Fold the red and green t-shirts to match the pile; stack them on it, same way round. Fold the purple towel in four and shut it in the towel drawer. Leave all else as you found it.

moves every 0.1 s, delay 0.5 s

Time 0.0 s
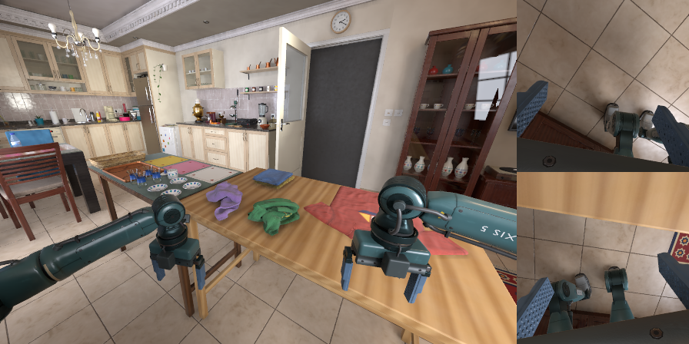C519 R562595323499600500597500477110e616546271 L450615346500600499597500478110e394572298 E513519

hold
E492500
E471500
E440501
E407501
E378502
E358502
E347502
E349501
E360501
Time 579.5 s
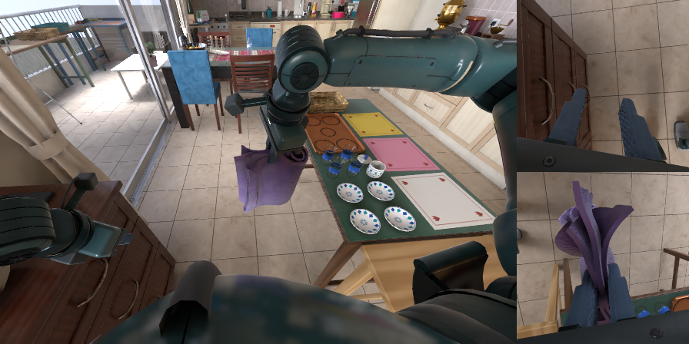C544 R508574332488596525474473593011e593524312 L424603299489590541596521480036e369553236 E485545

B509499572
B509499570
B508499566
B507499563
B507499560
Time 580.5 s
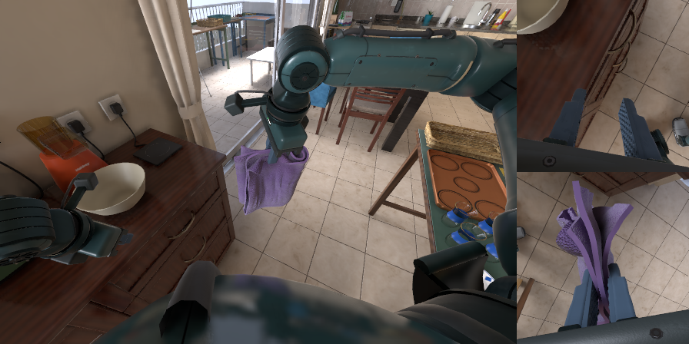C544 R508574332488596525474473593011e590524316 L424603299489590541596521480036e369553233 E485545

B505499537
B504499533
B504500528
B503500524
B502500519
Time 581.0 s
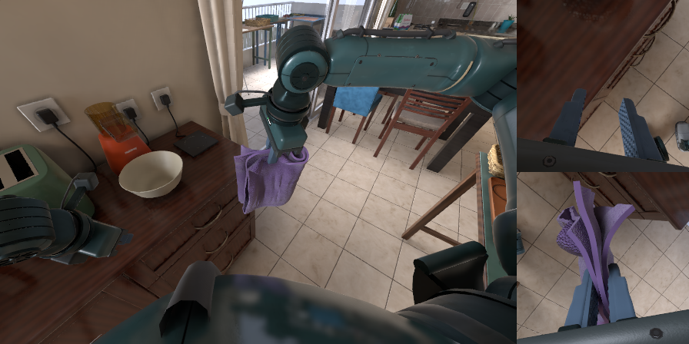C544 R508574332488596525474473593011e590524316 L424603299489590541596521480036e369553233 E485545

B502499515
B501500511
B501500506
hold
hold
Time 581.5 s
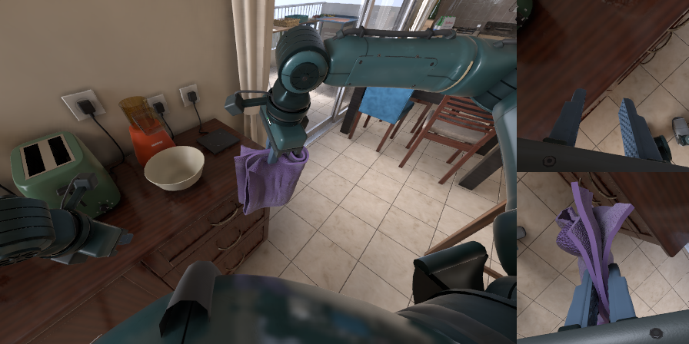C544 R508574332488596525474473593011e591524315 L424603299489590541596521480036e369553234 E485545

hold
hold
hold
hold
E501500
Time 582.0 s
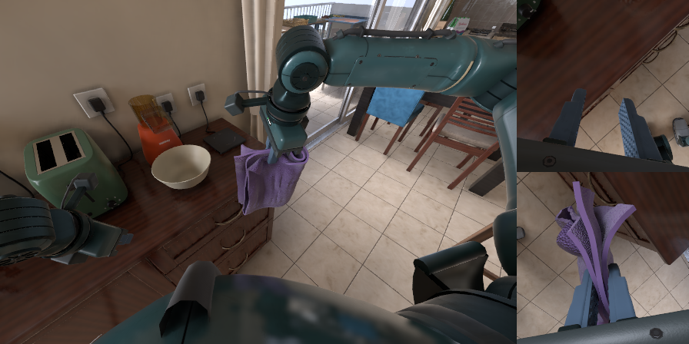C544 R508574332488596525474473593011e590524316 L424603299489590541596521480036e369553233 E485545

E515500
E543500
E578500
E609500
E629500
E633500
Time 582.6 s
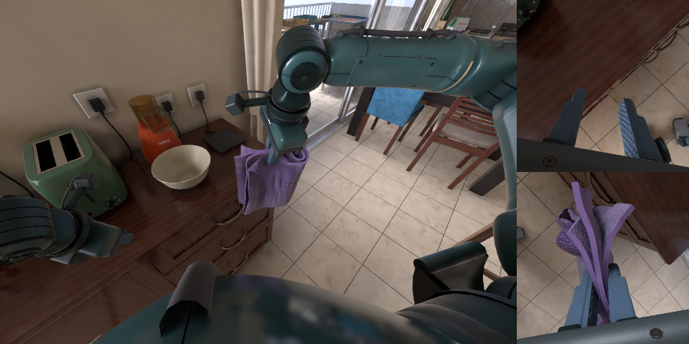C544 R509574332488596525474473593011e590524315 L424603299489590541596521480036e369553233 E485545

E620500
E592500
E556500
hold
hold
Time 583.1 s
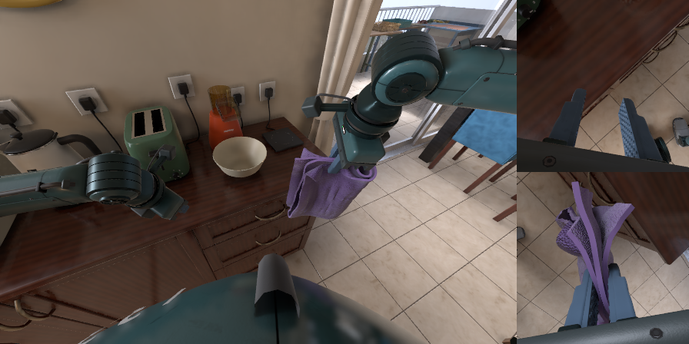C544 R555574317501596527519473594011e620524265 L464603327509590542576521438036e385553293 E512545

hold
hold
hold
hold
hold
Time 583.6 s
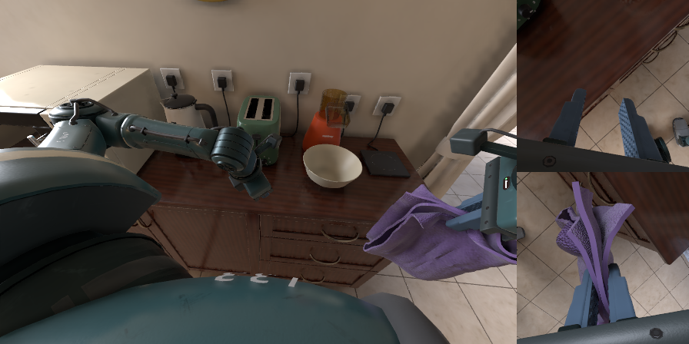C544 R585574290511596525554473580011e625524217 L505603333524590535546521414036e419553332 E535545

B500498501
B501496503
B502492505
B504489507
B505486508
B505484510
B505481512
B506478514
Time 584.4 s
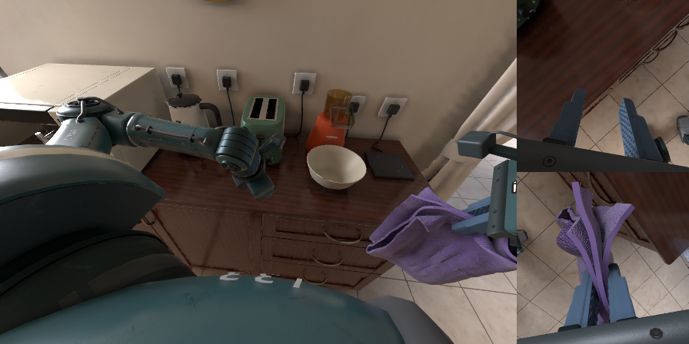C544 R585574289511596525554473579011e625524216 L505603333524590535546521414036e420553332 E535545

B508475515
B509472517
B509471518
B509469520
B510467521
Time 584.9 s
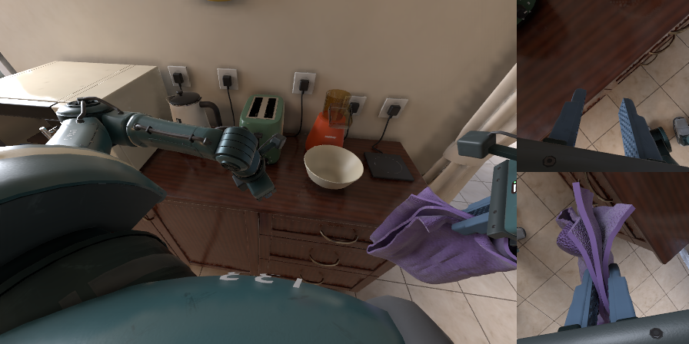C544 R585574289511596525554473579011e626524216 L505603333524590535546521414036e420553332 E535545

B511465522
B512464523
B512462524
B512461524
B512460525
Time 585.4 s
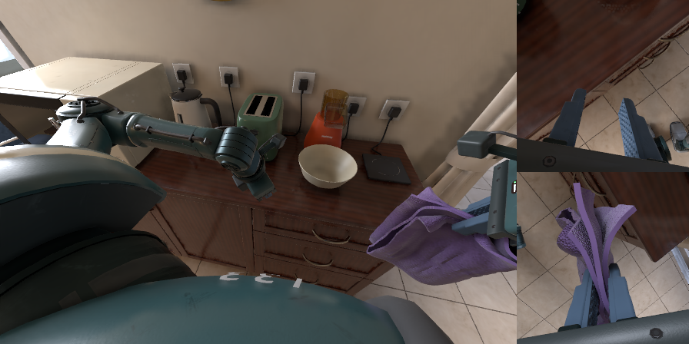C544 R585574289511596525554473579011e627524217 L505603333524590535546521414036e420553331 E535545

B512460525
B513460525
B513460525
B513460525
B512460526
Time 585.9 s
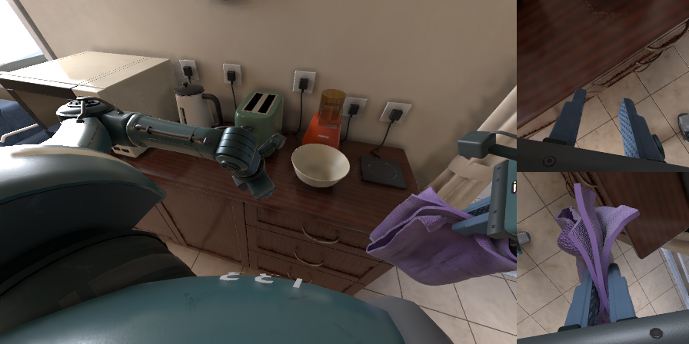C544 R585574289511596525554473579011e625524216 L505603333524590535546521414036e419553333 E535545

B512461525
B512461524
B512462523
B511464523
B511465522
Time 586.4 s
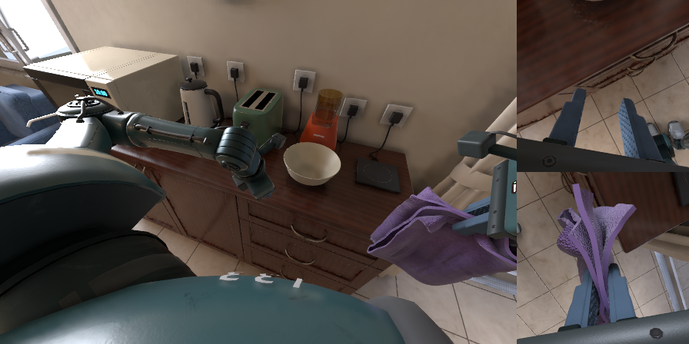C544 R585574289511596525554473579011e627524217 L505603333524590535546521414036e420553331 E535545

B510466521
B510469519
B509471519
B508473517
B507475516
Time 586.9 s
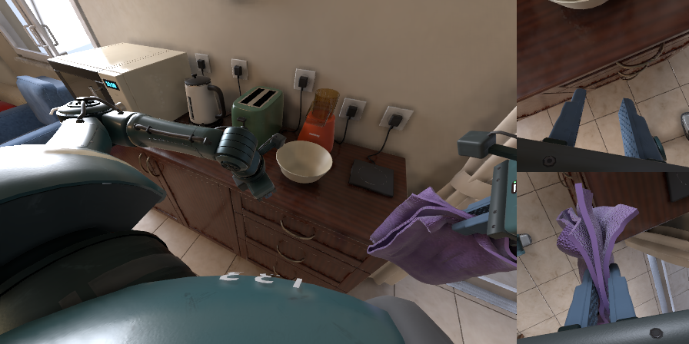C544 R585574289511596525554473579011e627524217 L505603333524590535546521414036e420553331 E535545

B507478514
B506480512
B505483510
B504486509
B503490507
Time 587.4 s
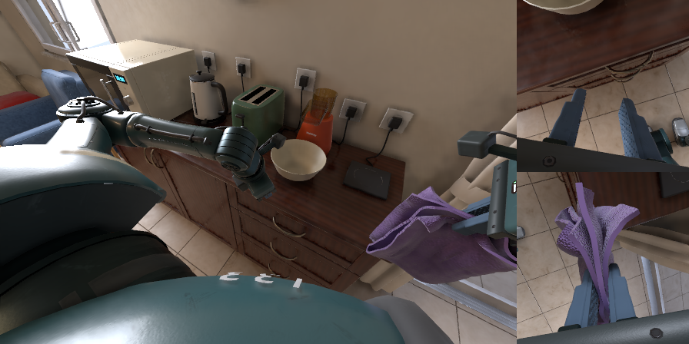C544 R585574289511596525554473579011e625524216 L505603333524590535546521414036e419553333 E535545

B502492505
B502495503
hold
hold
hold
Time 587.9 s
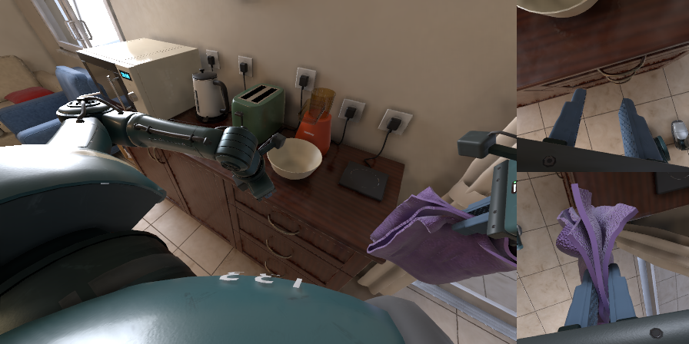C544 R585574289511596525554473579011e625524216 L505603333524590535546521414036e419553332 E535545

hold
hold
hold
hold
hold
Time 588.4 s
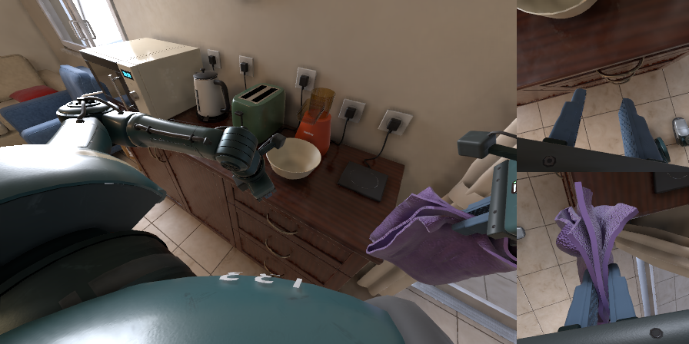C544 R585574289511596525554473579011e625524216 L505603333524590535546521414036e419553333 E535545

hold
E489506
E466517
E438531
E423538
E431534
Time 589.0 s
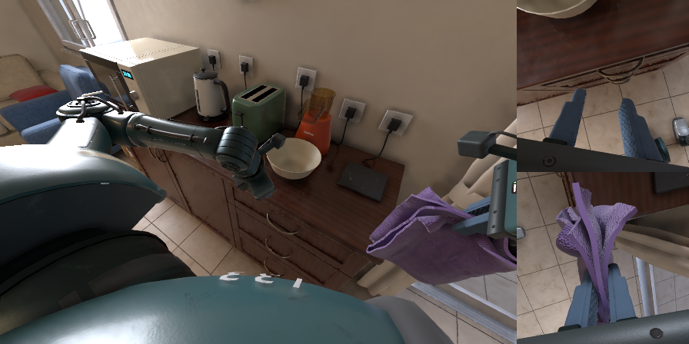C544 R585574289511596525554473579011e625524216 L505603333524590535546521414036e419553333 E535545

hold
hold
hold
hold
hold
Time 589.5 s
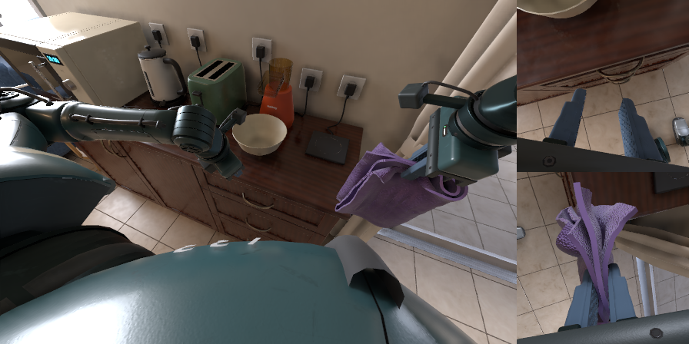C552 R565571311504596527531473591011e623522252 L477601332514590541568521430036e394550308 E519553

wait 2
L500506500503506501506
L500513500506511503500
L499516500507513503500
L499515500508514503500
L500515500508514503500
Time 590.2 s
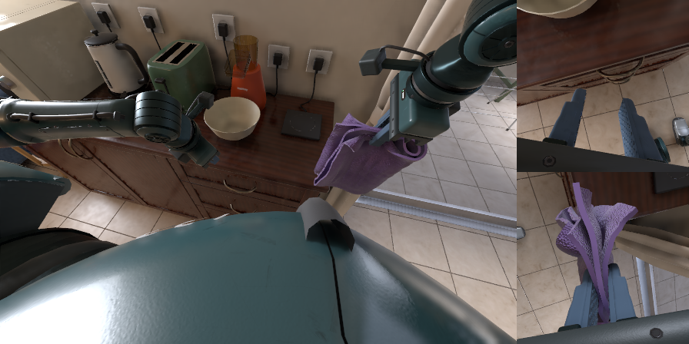C554 R559570316502596527524473593011e622521261 L469600330511590541573521435036e389549300 E515555

L500515500507514504500
L500515500507513504500
L500515501508513503500
L500515500507514503500
L499515500507514503500
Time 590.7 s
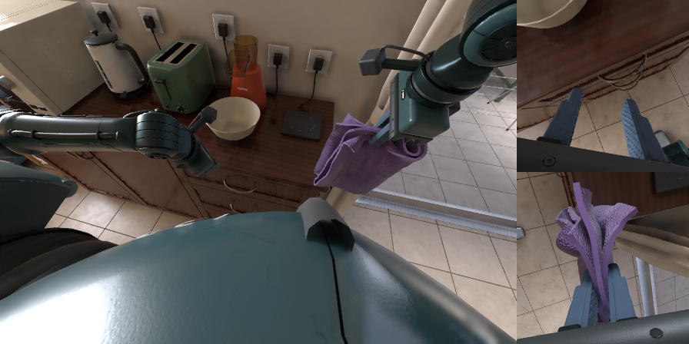C554 R559570316502596527524473593011e622521261 L469606330515587548559531425042e386551297 E515555

L500515500507513503500
L500515499507513503500
L500516499508514504500
L500516500508513503500
L501517500508513503500
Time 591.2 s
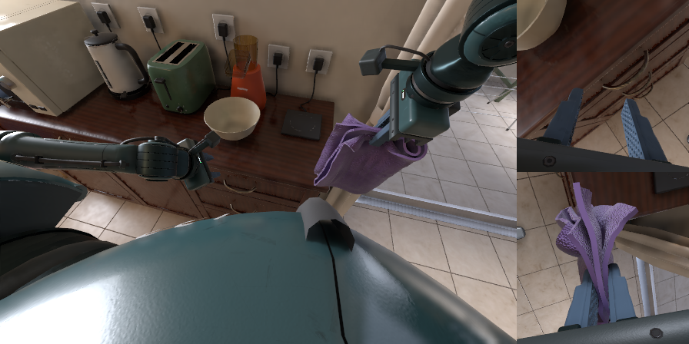C554 R559570316502596527524473593011e622521261 L469614330523581554537544418042e384553293 E515555

L500518501508513503500
L500519500508512503500
L500519500508512504500
L501519500508512504500
L501520500508512503500
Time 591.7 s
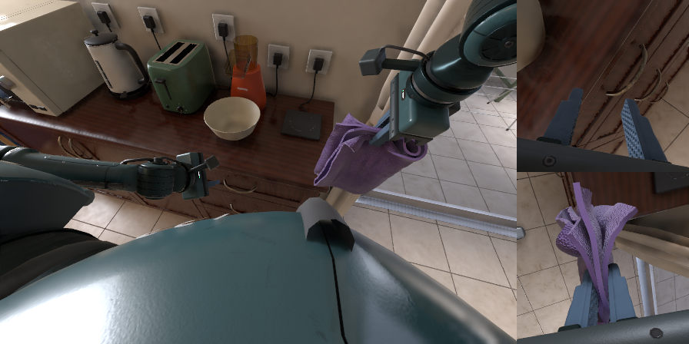C554 R559570316502596527524473593011e622521261 L469623330533574558511558420042e382554289 E515555

L501519500508512503500
L500519500509512503500e503506502
L500519500509512504500e504508502
L501519500508512504500e504509501
L501520499508512503500
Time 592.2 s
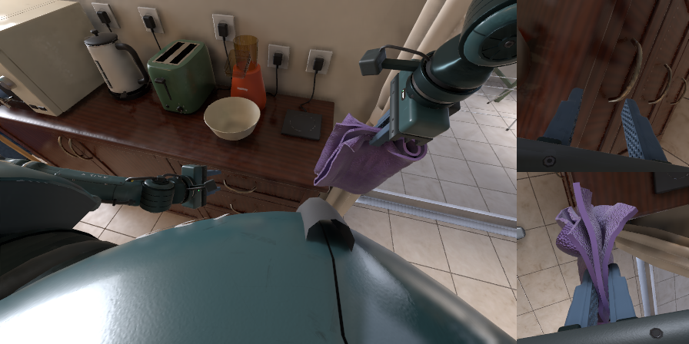C554 R559570316502596527524473593011e622521261 L469632330542568560491569428042e382557288 E515555

L501520500508512503500
L504523505507508502500
L509525511507504501500
L512528514506503500500
L511525513506503500500
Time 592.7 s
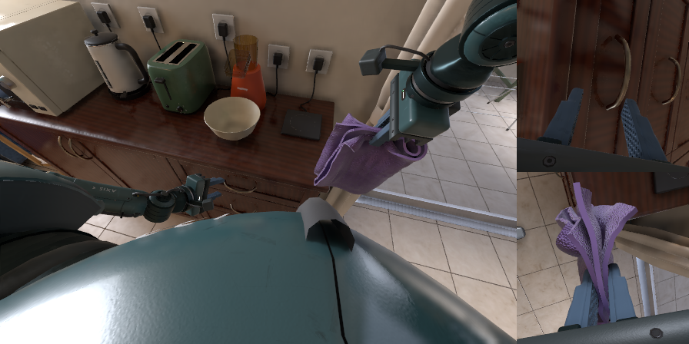C554 R559570316502596527524473593011e622521261 L470644330552561560471578445042e384563288 E515555

L507516508
L502506503
hold
hold
hold
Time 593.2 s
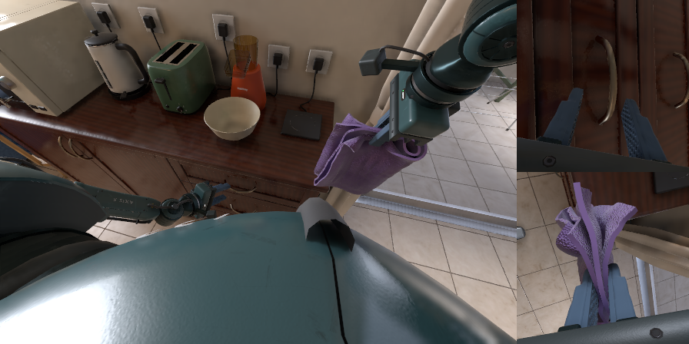C554 R559570316502596527524473593011e622521261 L473655334558555560463583459042e389572290 E515555

L501501502
L503502503
L504503504
L503503504
L503503504
